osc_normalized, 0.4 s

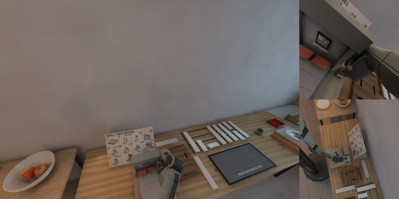R 404 -328 125, 3 0 -100, 97 -25 3, 13, tips 19 40 148, 31 71 150, 8 73 150, -14 52 67. Base. Head -30 33. Camera 107 -44 980, 73 -42 -55, -50 -87 0

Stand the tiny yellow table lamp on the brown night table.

[0.004, -0.004, -0.037, 0.000, 0.000, 0.000, 0.99, 0.000, 0.000, 0.000, 0.000, 0.000, 0.000, 0.000, 0.000, 0.000, 0.000, 0.000, 0.000, 0.000, 0.000, 0.000, 0.000, 0.000]
